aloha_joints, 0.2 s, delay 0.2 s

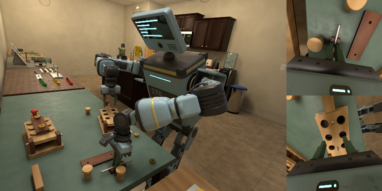R joints 122 47 -97 128 -86 86 6, 383 -178 136, 0 0 -100, -96 27 0, 55. L joints 123 32 -120 95 -90 60 57, 547 181 30, 14 -2 -99, -9 -100 0, 7. Torso joints 436. Base. Camera 831 620 512, -64 -71 -31, -76 64 10
[2.146, 0.561, -2.097, 1.650, -1.577, 1.048, 0.995, 0.07, 2.132, 0.827, -1.696, 2.236, -1.500, 1.493, 0.103, 0.50, 0.436, 0.000, 0.000, 0.000]

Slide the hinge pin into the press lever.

[2.144, 0.562, -2.098, 1.652, -1.581, 1.045, 0.998, 0.00, 2.124, 1.016, -1.674, 2.164, -1.497, 1.546, -0.416, 0.50, 0.436, 0.000, 0.000, 0.000]
